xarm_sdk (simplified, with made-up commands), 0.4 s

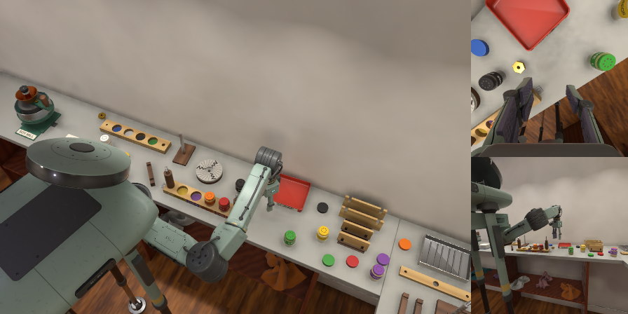R 567 -287 138, 0 0 -100, -39 -92 0, 56. Base. Camera -82 -704 1405, 46 39 -80, 63 -77 -1
arm.set_servo_cartesian([566.7, -287.1, 137.7, 180.0, 0.0, -23.3])
arm.set_gripper_position(394)
base.move(0.0, 0.0, 0.0)

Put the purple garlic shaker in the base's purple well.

arm.set_servo_cartesian([567.1, -287.4, 137.2, 180.1, -0.1, -23.3])
base.move(16.2, -65.6, 0.0)
